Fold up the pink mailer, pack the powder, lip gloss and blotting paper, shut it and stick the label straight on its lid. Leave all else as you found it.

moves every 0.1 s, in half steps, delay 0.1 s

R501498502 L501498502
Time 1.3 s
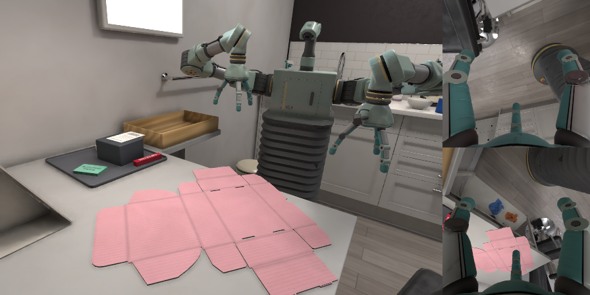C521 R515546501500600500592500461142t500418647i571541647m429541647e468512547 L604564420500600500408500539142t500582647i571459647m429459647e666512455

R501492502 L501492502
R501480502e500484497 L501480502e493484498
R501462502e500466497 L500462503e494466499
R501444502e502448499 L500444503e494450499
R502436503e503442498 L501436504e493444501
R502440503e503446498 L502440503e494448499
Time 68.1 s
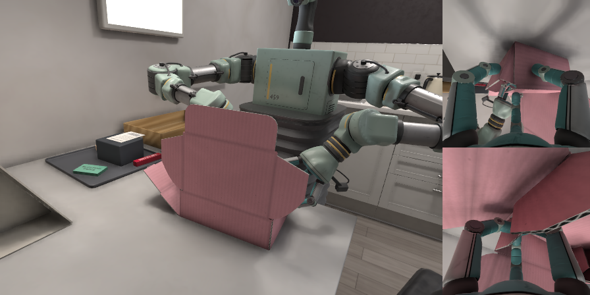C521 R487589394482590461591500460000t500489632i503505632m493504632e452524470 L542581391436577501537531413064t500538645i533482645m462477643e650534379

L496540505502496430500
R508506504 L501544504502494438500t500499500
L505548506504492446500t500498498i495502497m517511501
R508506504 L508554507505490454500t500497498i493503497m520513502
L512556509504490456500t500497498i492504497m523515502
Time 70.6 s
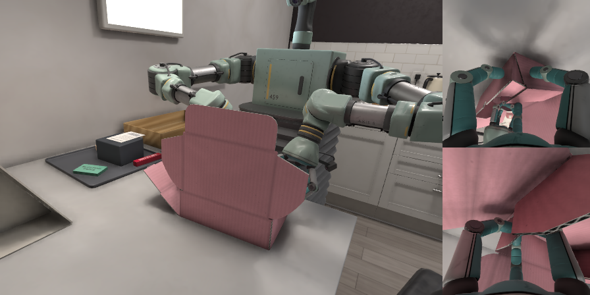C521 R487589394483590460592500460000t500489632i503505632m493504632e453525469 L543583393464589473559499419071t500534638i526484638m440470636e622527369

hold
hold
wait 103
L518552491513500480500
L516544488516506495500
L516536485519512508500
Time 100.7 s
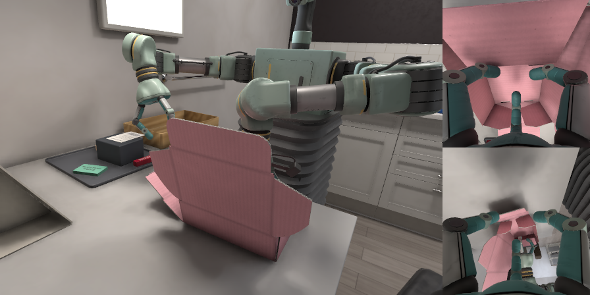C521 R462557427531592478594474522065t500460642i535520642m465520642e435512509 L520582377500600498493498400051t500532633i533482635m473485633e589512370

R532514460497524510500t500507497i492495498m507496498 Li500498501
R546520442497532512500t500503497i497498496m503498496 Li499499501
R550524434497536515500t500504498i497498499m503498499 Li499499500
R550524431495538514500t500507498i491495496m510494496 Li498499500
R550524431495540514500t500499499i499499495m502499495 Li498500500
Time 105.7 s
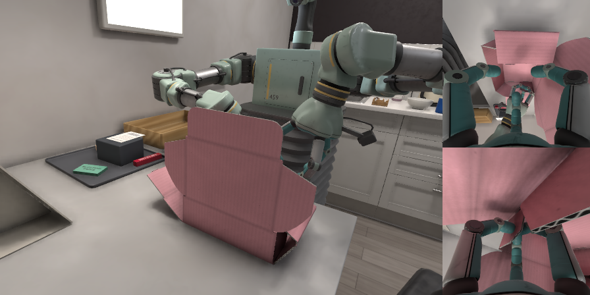C521 R489588387478590462586500449000t500489632i505505632m494504632e458528463 L543556370475596510499510401059t500536639i533481639m467481639e628506370

R502508503 L613510460517492535500t500501502i501499501m500500501
L604524471517492535500t500504505i505497506m495497506
L589540482518490537500t500499500i501499501m499500501
L561562501520490535500t500507503i505497503m495497503
L535586519520490535500t500504502i502499502m498499502
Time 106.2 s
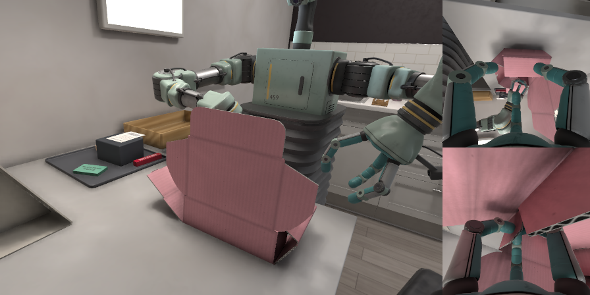C521 R490588387477590462586500449000t500489632i505505632m494504632e458528463 L565559362450584520501524403070t500541645i538478645m462478645e658515381

L514602532520490535500t500508502i506497502m494497502
L505608539517490535500
L503582530512492526500
L501546517i501499500m499499500
hold
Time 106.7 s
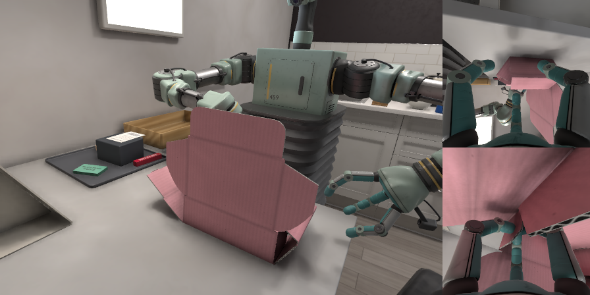C521 R490588387477590462586500449000t500489632i505505632m494504632e458528463 L570578368430566527499537407083t500549647i543476647m457476647e669522389

hold
hold
hold
L471496518501492502500
L443496534501484504500
L423496547502476509500e486504488
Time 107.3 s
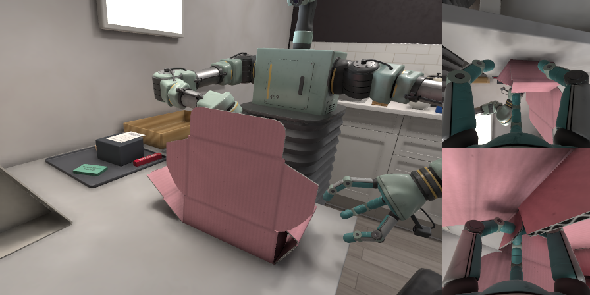C521 R490588387477590462586500449000t500489632i505505632m494504632e458528463 L569580368428564526500538408084t500550647i543475647m457475647e669523389

L422496550501472512500m501500500
L433496547503470513500t500496499i495503499m505503499
L443496544504470515500t500498500i498501500m501501500
L457494536504474515500t500492499i491505499m509505499
L468494524503482513500t500488499i486508498m514508498
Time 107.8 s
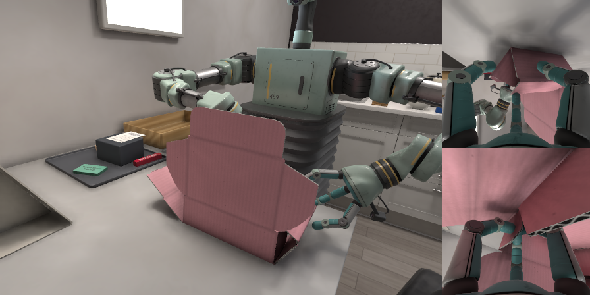C521 R490588387477590462586500449000t500489632i505505632m494504632e458528463 L554580377420558512515540410078t500547646i541477646m460477646e666524387

L479496512502488509500t500495499i493504499m507504499
L485498504502492506500t500493499i493503499m506503499
L487498500501494504500t500494498i496502499m503502498
L489498499501494504500
L489498499t500498499i499501499m500500499
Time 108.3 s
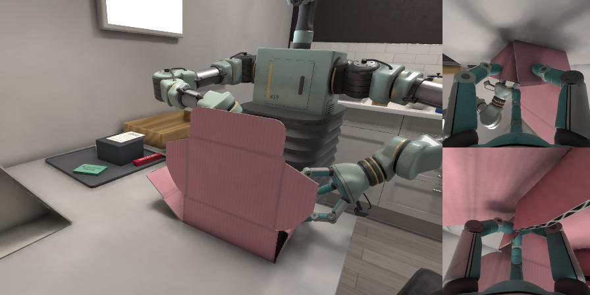C521 R490588387477590462586500449000t500489632i505505632m494504632e458528463 L549580379415552505521543412057t500538645i532482645m471483645e665525386

L488498497500496503500i499501499
L488498497498496504500
L485500497499494506500t500499499
L483500498m500500499
L480502500501496504500
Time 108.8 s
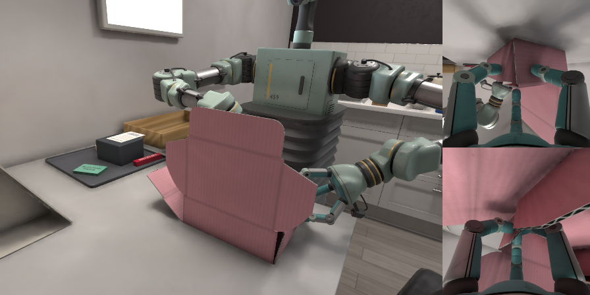C521 R490588387477590462586500449000t500489632i505505632m494504632e458528463 L548580378413550502523543413055t500537644i532483644m471483643e664527386

L477500500499498506500i497500499
L478502502499498506500
L478502502499498506500
hold
L486500505
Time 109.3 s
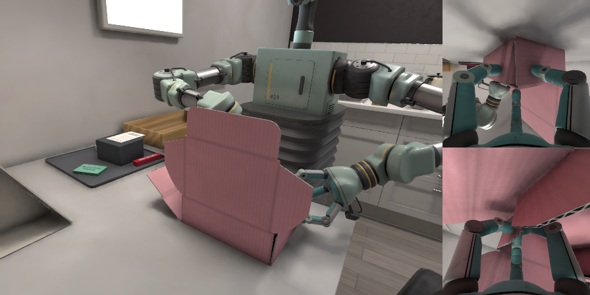C521 R489588387477590462586500449000t500489632i504505632m494504632e458528463 L545580378412547499524544413055t500537643i531483643m471484643e663530385

Lt500499500i499501500
hold
hold
L487504503501502484500
L484508499500502467500
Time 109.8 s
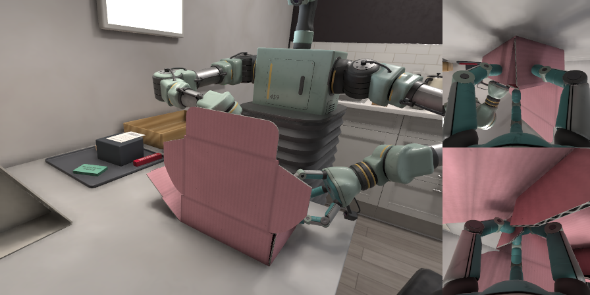C521 R489588387477590462586500449000t500489632i504505632m494504632e458528463 L544580378412547499524544414055t500537642i531483643m471484643e663531386

L483510498502504453500e445482462
L484512499501504449500e436476456
L486512498500504447500i499502499
L487514500500506447500
L490512500500506447500
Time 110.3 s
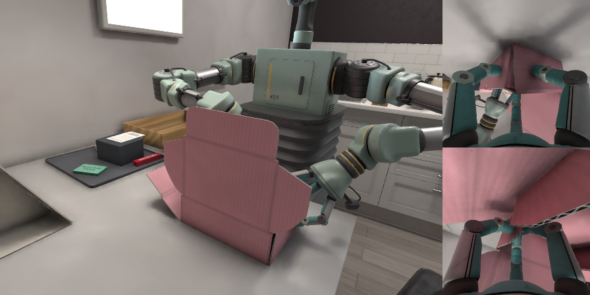C521 R489588387477590462586500449000t500489632i504505632m494504632e458528463 L543583377431573500536534413056t500538643i531482643m471483642e653527379

L494512499500508447500
L497512500500508447500
L499510498499510450500t500497498i497503498m503502497
L500508500499506463500t500497498i496504498m505503496
Lt500497498
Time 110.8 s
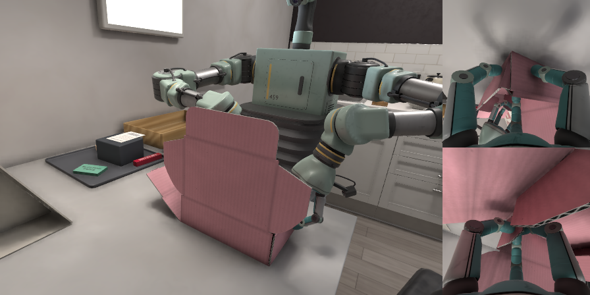C521 R489588387477590462586500449000t500489632i504505632m494504632e458528463 L542587376462592502540519410053t500535642i531483642m471484641e636521371

Lt500496498i494503497m504502498
Lt500496498i493504497m504502499
Lt500495498i493504496m504502498
Lt500495497i493504496m505503497
L500496503t500494497i493504496m506503497
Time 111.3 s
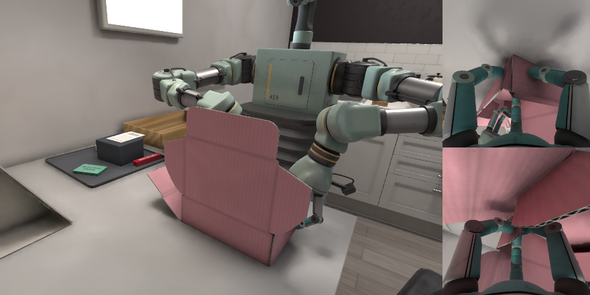C521 R489588387477590462586500449000t500489632i504505632m494504632e458528463 L543587376467594502541516410046t500532639i527484640m475485639e631520370

Lt500494497i492505496m506504497
Lt500493496i492506495m506504496
Li491506494m506504495
Lt500491495i490507493m507505495
Lt500488491i488508487m509507489
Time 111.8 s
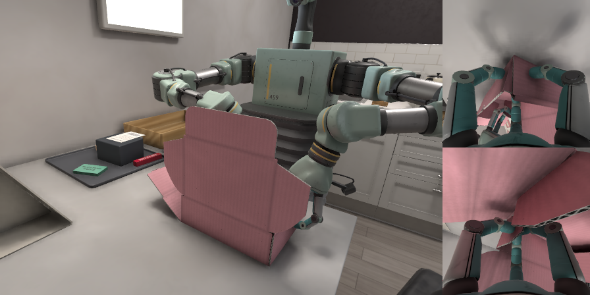C521 R489588387477590462586500449000t500489632i504505632m494504632e458528463 L543587376467594502541516410043t500532638i525486638m477486636e631520370

L498500501499504496500t500486489m509507490
L500502500499506488500i489508489m509507491
L500504497498506481500t500486491m509508493
L500506497498506478500t500486492m510509494
L504506499494504482500
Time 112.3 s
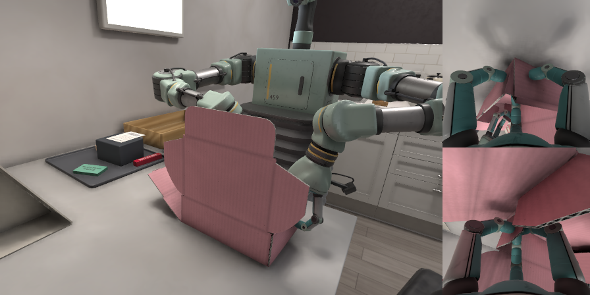C521 R489588387477590462586500449000t500489632i504505632m494504632e458528463 L543588376473596501540512409040t500531634i522487632m477487630e629519370

L506506501490500490500t500485491i489507492m511509494
L508504504485496497500
L511506504481494502500t500484491i489508492m513510493
L512510506480494503500
L514510505481492505500t500484491i489508493m515511492
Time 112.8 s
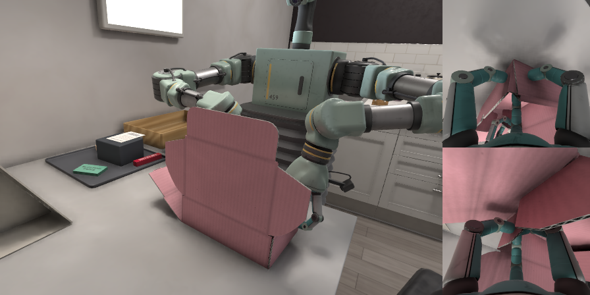C521 R489588387477590462586500449000t500489632i504505632m494504632e458528463 L544589375477597491542502409038t500529633i521488631m476487630e626517369

L514512505482492503500t500484490i489508493m517511491
L512512503484492502500m518512490e500506500
Lt500484490m520512488e494502499
L510512503t500484490m521513487
hold
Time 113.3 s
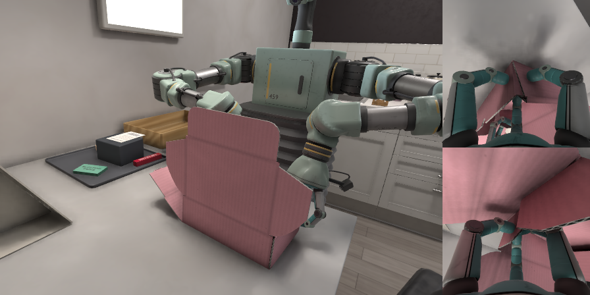C521 R489588387477590462586500449000t500489632i504505632m494504632e459528463 L545589375473594479545493411036t500527632i518489629m474487631e627518369

hold
Lt500484489i491507496m521513486
hold
hold
Li492507497m522513486
L508510501500498497500
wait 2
Rt500514490i484489483m518489483 Li493506498m522514485
Rt500506496i492495494m508495494
R502508503t500499500i500500501m500500501
R502506503t500498500i501501500m499501500
Rt500497500i503502499m498502499
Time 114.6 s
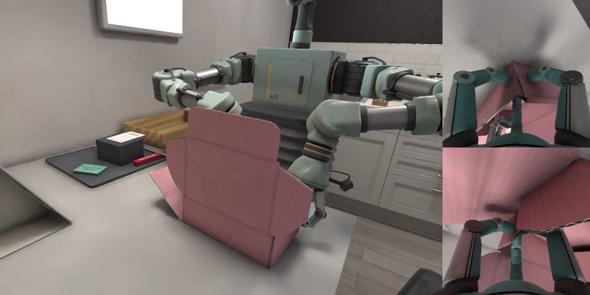C521 R490588387478590462586500449002t500488632i505505633m493504633e459528463 L545589375473594478545493411036t500527632i519489630m474487631e627518369

Rt500497500i502501499
hold
Rt500500501i503502500m497501500 Lt500484488i494505498
Rt500500501i505502500m496502500
R501496502t500499500i506502500m496502500 Lm520513486
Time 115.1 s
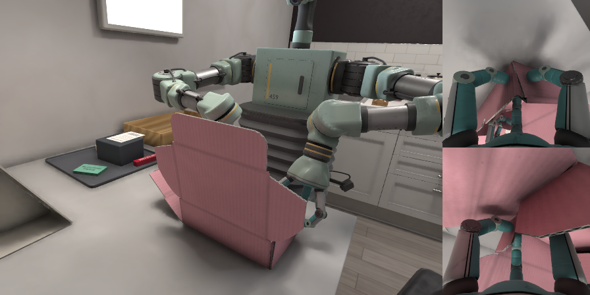C521 R490589387478590463586500449009t500485633i509507632m490506632e459528463 L546589375473594478546493411035t500527632i518489630m475487631e627518369

Ri504501501m497502501 L505510504
Li494505498m521514485
R500496500t500498500i503501500m497501500
Rt500497500i503501500m497501500 L505510504i495504499
Rt500498500
R500496503
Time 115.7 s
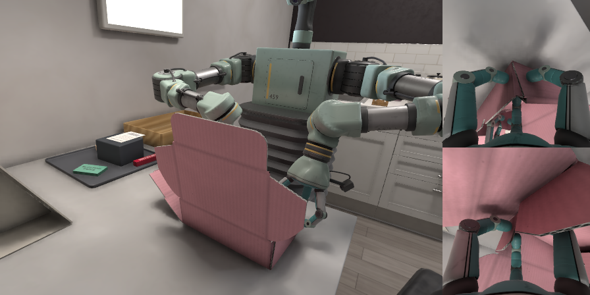C521 R490589387478590463586500449018t500483632i515509632m485508632e459528463 L546589375473594478546493411036t500527632i519489630m475486631e627518369

R500494503t500498500i502501500m498501500
R503478508
R507458509t500500501i500500501m501500500
R530432502499498493500t500501500i499500500m501500500
R554414491501496484500t500503500i498499500m502499500
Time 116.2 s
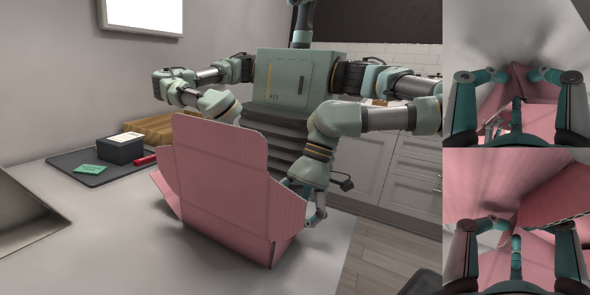C521 R490586388478590463586500449023t500480633i517510633m483510633e458526463 L546589375473594478546493412036t500526632i519489631m475486631e627518369

R585412472501492472500t500503498i497498498m503498498e527468469
R604422455500490464500t500506497i492495495m508495495e543480457 Li495503499m520515486
R615442439501490459500t500501500i499499500m501499500
R616458428503488458500t500501500i499499500m501499500
R609480416501488456500t500505498i493496497m506497497
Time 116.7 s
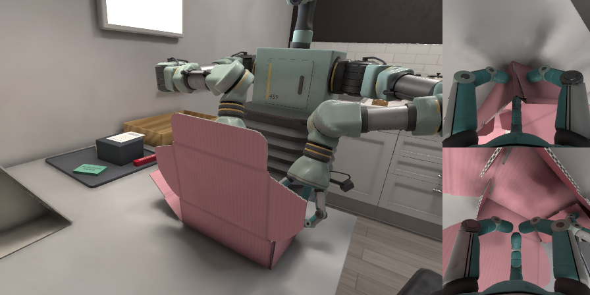C521 R507570381497593462587484454011t500486631i511506630m489506630e464520457 L546589375473594478546492412036t500527632i519489631m475486631e627518369

R603502405501488456500t500503501i497499502m502499502
R600526400501490462500t500503502i498499502m502499502
R601540405500492470500t500498502i502501502m498501502 Li495502499
R579534432499496483500t500504497i494497496m505497496
R546520465t500501499i499499499m501499499
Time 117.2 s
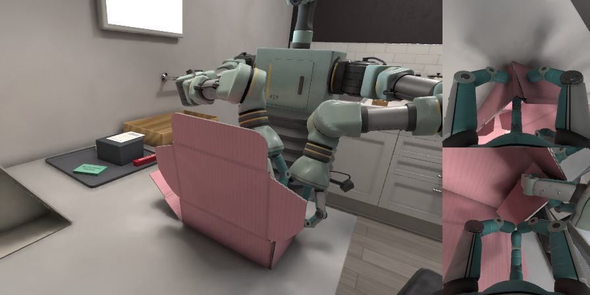C521 R531571361527590465582459460006t500488632i509505632m491505632e484528444 L546589375473594478546493411036t500526631i519489631m475486631e627518369

Rt500505498i494497497m506497497
Rt500507496i491495493m509495494
Rt500508495i490494492m510495493
Rt500499502i502502502m498502503
hold
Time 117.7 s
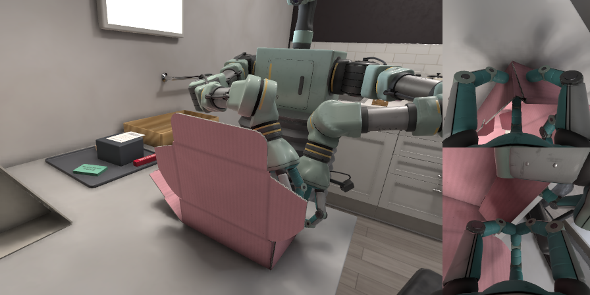C521 R536574356530589465581457461000t500492630i506503630m494503630e491529441 L546589375473594478546493411036t500526631i519489631m475486631e627518369

R500498503 Li495501498m520516485
R498498501i501500501
hold
hold
hold
R501508502 L502506503t500490494i497500499m513510492
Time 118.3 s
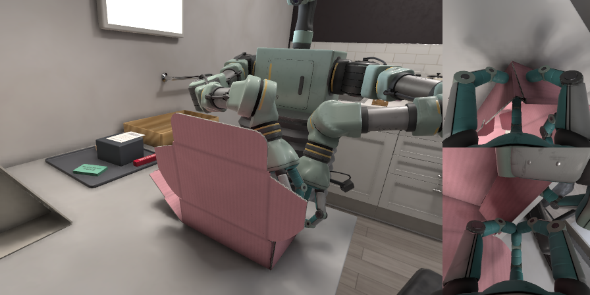C521 R536574356530589465581457461003t500491632i508505633m492505632e491529441 L546589375473594478546492411036t500526631i519489631m475486631e627518369

R502516503 L500504503t500498499i499500500m503502499
R502516503 L497500500t500501500i501499500m499500500
R501508504 L494498499t500503500i502499500m498499502
R498506504 Li502499500
R496508505
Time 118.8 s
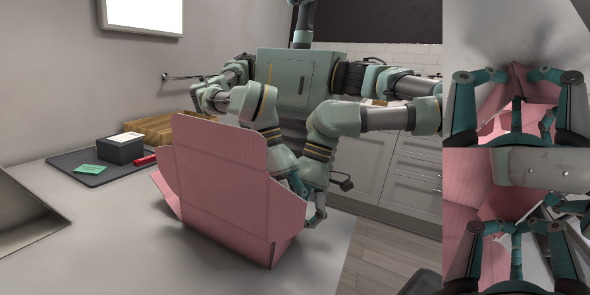C521 R537577356530589465581457461003t500491632i508505633m492505632e492531441 L545589375474594479546492412039t500528631i520488631m473485631e626518369

R495510506 L500496503m500500501
R495510506 Lt500502502i500500501m501500500
R495514506 Lt500499501i496502499m505502498
R495516506t500499501 Lt500497500i495503498m507503497
R494516505500500500500 Lt500498499i497502498m504502498
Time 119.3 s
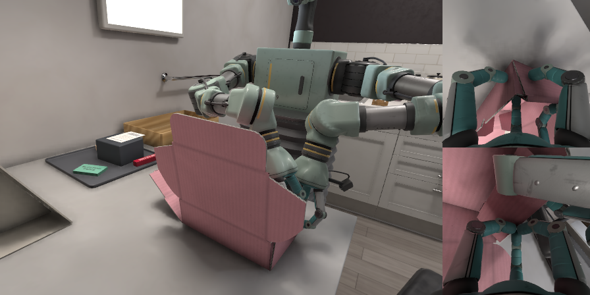C521 R536578356531588465581456461003t500491632i507507631m492505633e491532442 L545589375475594478546492412039t500530633i519488631m474485632e626517369

R495514504m500499500 Lt500496498i496503498m505503499
Ri503497502 L500500500t500495498i495503498m505504499
Ri503496503 L502500499i494504498m506504499
Rt500499501m501498500 L503502498500502500500t500494498m506504498
Ri504495503 L503502498i493505497m507504497
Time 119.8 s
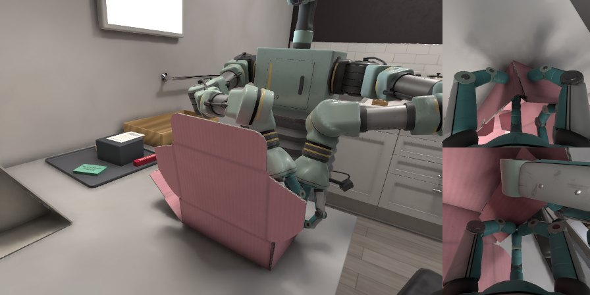C521 R536578356531588464581456461004t500491633i506508631m491506632e491533442 L545589375474594479546492412035t500528632i518489631m476486632e626518369

L505504496t500494497i493506496m508505496
Ri505494503 L505504496i493507495m509505495
Ri505494504m502497500 L506506495t500494497i492508495m510506495
Ri506494504 L506506495t500494497i492509495m511506494
Ri506493504m502497500 L508506494500500500500t500494497i492509494
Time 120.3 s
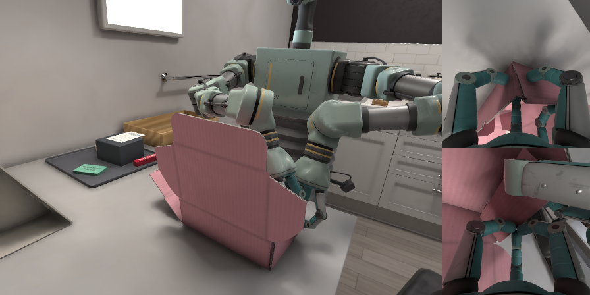C521 R536578356531588464581456461004t500490633i506507632m491506633e491533442 L546590374474594479545493411034t500526632i517488631m476486632e627518369

Rt500500499i507493504 L508506494t500493497i491510494m512507493
Ri507492504 L508508494m513507493
Ri508493504 Lt500493497i490510493m514508492
Rm502497499 L506508495500500497500
Ri509494504 Lt500492496i489511492m515509491
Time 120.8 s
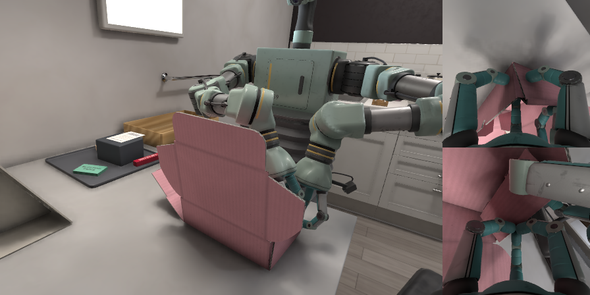C521 R536578356531588464581456461002t500490632i507503632m491505633e491533442 L546590374473594479544493411033t500526631i516488631m477486632e628518370

Ri508497504 Lm516509491
Rt500501500 Lt500491495i488511491m516509490
Rm501495499 Li488512491m517510490
Ri508500505 Lt500490495i487512490m518510489
hold
Ri508501505m501494498 Lt500489494i486513489m518511488
Ri508502505
Ri508503505 Lt500488494i486514488m519512487
Rm501493498
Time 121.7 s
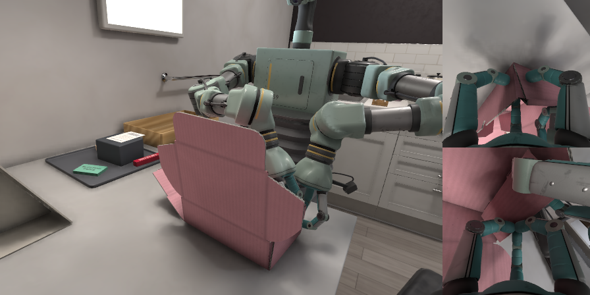C521 R536578356531588464581456462003t500490633i508501632m492506633e491533442 L547590374474594479544493410032t500525631i515489630m477486631e628518370

Ri508504506 Lt500487493i485514487m520512486
Ri508505506m501492498 L502506496i484514486m520513486
hold
R493494508501498502500t500500499i509507506m500492498
R485458517502496506500
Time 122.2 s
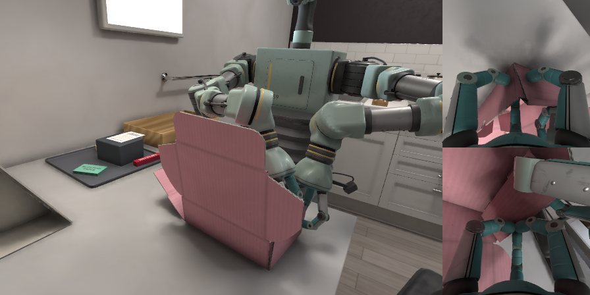C521 R536578356531588464581456462003t500490633i508501632m492507633e491533442 L547590374474594479544492410031t500526631i515489630m479486630e628518370

R472436529501488512500t500497500i511508505m497499499 Lt500486492i484514486m517513488
R461434545500480520500i502503499m497504500
R451454558501474527500t500496500i498500496m496507501
R446470562500472530500i496498496
R445476560502470532500t500496500i499500498m496505501
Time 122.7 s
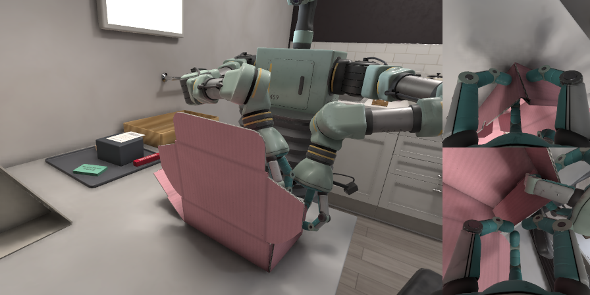C521 R530569363525591468589465469013t500487633i516509635m489504632e483525444 L547590373474594479544492411029t500527632i515491630m480487629e628518370

R445480560503470530500
R444482558504468532500t500495500i503502499m496503500
R441488558503470530500t500497500 Lt500484491i485512487m516513489
R438494553502470532500t500495500i504502500m496502500
R435502550502470532500t500497500
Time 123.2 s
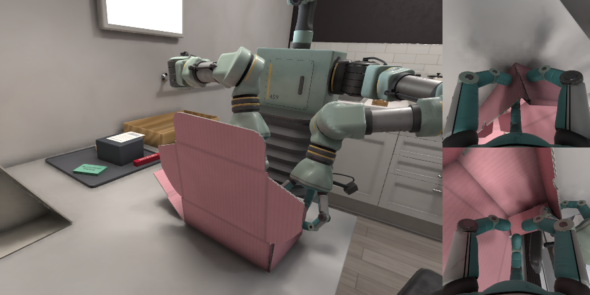C521 R518566375510596473599487490022t500480633i516510632m484510633e473515449 L547590373474594479544492411029t500527632i514491630m480487629e628518370

R433508547502470532500t500495500i504503500m495502500
R431512545502470532500t500497500i503502500
R430516544503470530500t500495500i505503500m495503500
R430516544502470532500t500497500m497502500
R430516544502470532500t500496500i504502500m496503500 Lt500484490i486512487m515514490
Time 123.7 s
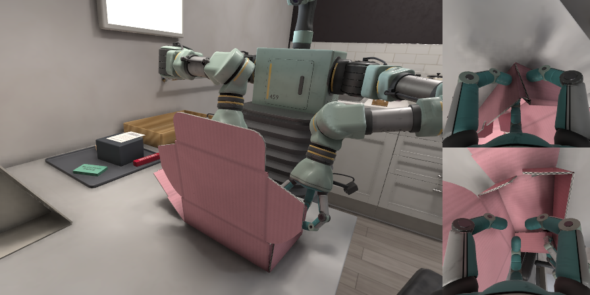C521 R503568385493596474599510512035t500475633i522513633m478512633e465509456 L547590373474594479544492411029t500527632i514492630m480487629e629518370

R430516544502470532500t500497500
R444512536502474526500i502501500m498501500
R464508523502484516500
hold
hold
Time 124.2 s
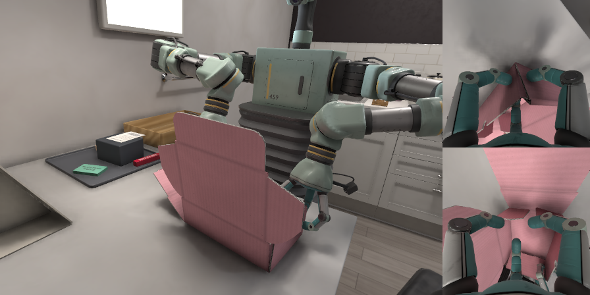C521 R490571393479594473590529532044t500470632i526515633m474515633e458505463 L547590373474594479544492411029t500527632i514492630m480488629e629518370

hold
R500516500 Lt500487493i489509491m512510493
R499538496i499500500 Lt500495498i496503497m504504498
R498554494 Lt500501500i499500500m501500500
R498558494500502500500t500501500m501500500 Lt500500499i499500500
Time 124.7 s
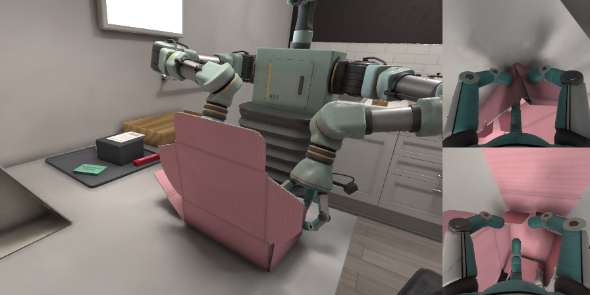C521 R489575393479594473590530532044t500470632i526515633m474515633e458507463 L547590373474594479544492411029t500527632i514492630m480487629e629518370

R498558494 Lt500499500i499500500
R499556496t500505500i496497500m504498500 Lt500499500i496502499m504504500
R500538497t500506500m504497500 Lt500493497i488507492m512509494
R503518498i496497500m504497500 Lt500488494i484510488m516512490
Rt500503500i496497500m504497500 Lt500492496i488507492m512508493
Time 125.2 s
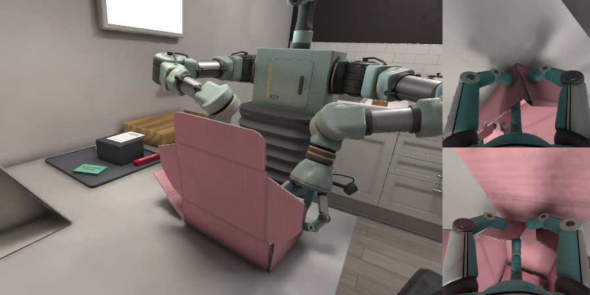C521 R489586391478594474590530532035t500476632i522513633m478513633e459515461 L547591373474594479544492411028t500528632i513493630m480488630e629518370

R503500500t500502500i495497500m505498500 Li490506493m511507494
R503498500t500503500i495498500m505498500 Lt500489495i488507491m513509492
R503498500t500503500i495498500m505497500
R504498499t500503500i495497500m504497500
Rt500504500i496497500m504497500
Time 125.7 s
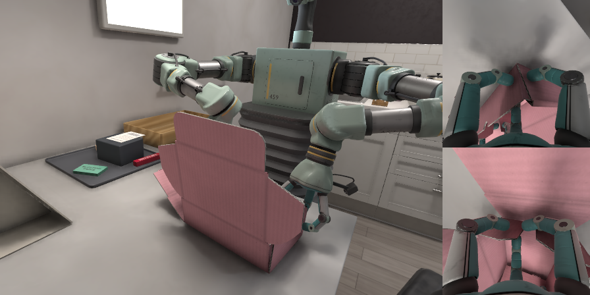C521 R489587390478594474590530532022t500480633i515509633m484509633e460516460 L547591373474594479544492411027t500528632i512493630m480488630e629518370

R504498499t500504500i495497500m505497500
Rt500504500i495497500m505497500
R503498500t500504500i495497500m505497500
R503498500t500504500i495497500m505497500
R503496500t500505500i499500499m501500499
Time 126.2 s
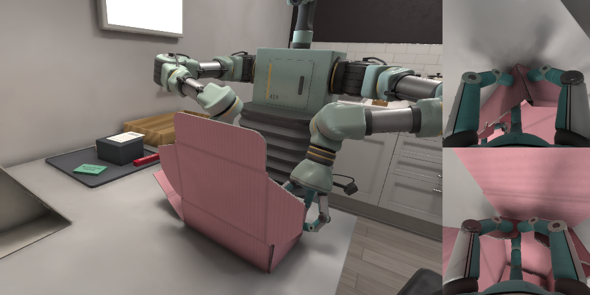C521 R490587390478594474590530532008t500486633i510505634m490505634e461516460 L547591373474594479544492411027t500528632i512493630m480488630e629518370

R502496499t500505500
R503498498t500505500
Rt500502498i494497496m506497496 Lt500491495i490506492m512508493
Rt500507493i486492489m515491488 L497496500507504502500t500493496i492505494m510507494
Rt500512488i480489482m521487480 L493492498513508507500t500495497i495504496m507505496
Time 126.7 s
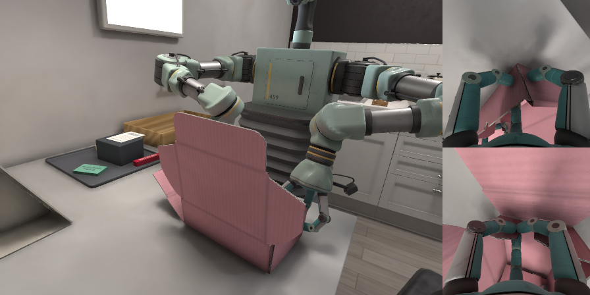C521 R491587389478594474590530532003t500491632i508504632m491505633e461516459 L547591373474594479544492411027t500528632i512493630m480488630e629518370

R502502503t500514488i480490481m522487479 L491488495517510509500t500498499i498501499m503502499
R505506506t500513490i482492484m521488482 L488484494519512511500t500500501i500499500m499500500
R508510507t500514489i482492483m521488480 L486482495520512510500t500501502i501499500m498500500
R509514508t500514488i481491481m522487479 L486480495520512510500t500499500m499500500
R509516508 L485482497520512510500t500499501i501499500m499499500
